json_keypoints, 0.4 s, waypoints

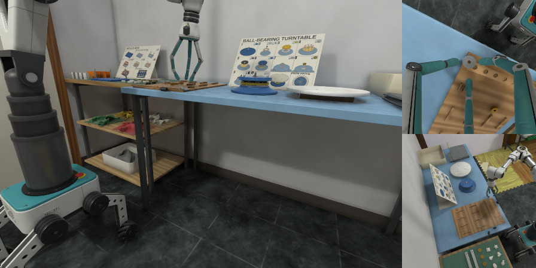R 402 -428 838, 1 15 -99, 5 99 15, 47, tips 0 -30 200, 26 15 200, -26 15 200. Base. Camera -275 -918 879, 81 49 -33, 52 -85 2
{"arm": {"points": [400.0, -445.7, 957.1, 399.9, -460.6, 833.5, 403.5, -394.9, 843.5], "thumb": [0.0, -29.7, 199.7], "index": [25.6, 14.7, 199.6], "middle": [-25.8, 14.8, 199.6]}, "base": [0.0, 0.0, 0.000]}

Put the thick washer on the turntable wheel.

{"arm": {"points": [401.4, -456.7, 930.9, 400.0, -458.3, 806.5, 403.5, -394.4, 823.2], "thumb": [0.0, -29.0, 199.3], "index": [25.9, 14.6, 199.2], "middle": [-25.7, 14.9, 199.7]}, "base": [0.1, -0.2, 0.000]}
